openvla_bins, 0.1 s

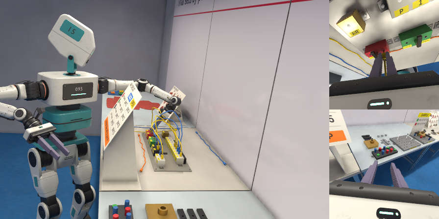R -435 191 1238, 74 63 -23, -43 18 -88, 44. L -83 136 2072, -62 75 24, -6 25 -97, 13. Base. Camera 752, 11 -96 -25

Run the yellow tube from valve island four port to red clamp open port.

128 128 128 128 128 128 87 128 130 129 128 128 128 1 128 128 128
